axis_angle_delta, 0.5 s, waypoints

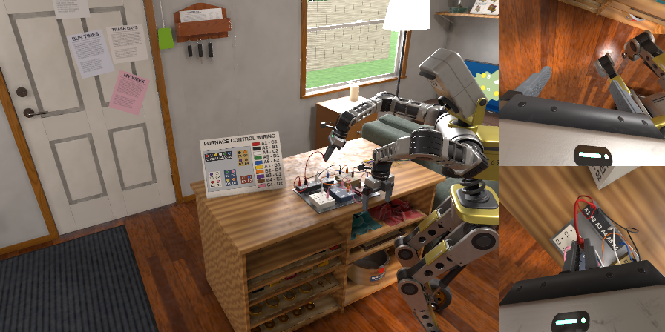R 561 -92 220, 41 9 -91, 22 -98 0, 11. L 331 190 170, 0 0 -100, -72 -70 0, 110. Base. Camera 426 1515 990, 28 -85 -45, -96 -28 -5

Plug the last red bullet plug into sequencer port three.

right position: 0.3 7.3 -1.6; rotation: 0.05 -0.61 -0.79 21.5; gripper: 0.0
left position: 0.0 0.0 0.0
base: 0.0 0.0 0.0
